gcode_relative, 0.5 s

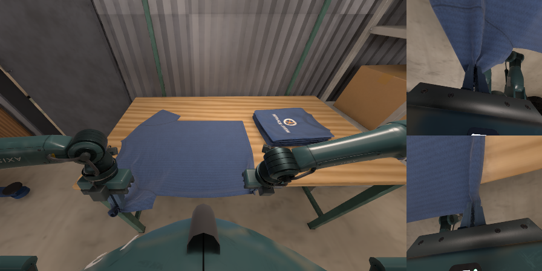R 346 -178 860, 21 0 -98, 1 -100 0, 4. L 274 249 903, -20 0 -98, 2 -100 -1, 6. Base. Head 0 43. Camera 112 0 1329, 73 0 -68, 0 -100 0

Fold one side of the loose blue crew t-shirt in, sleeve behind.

T1 G91 G1 X12.7 Y-0.1 Z13.6 A-0.3 B4.8 C0.3 S5.6
T2 G91 G1 X22.7 Y1.0 Z28.0 A-0.2 B1.1 C0.0 S6.9
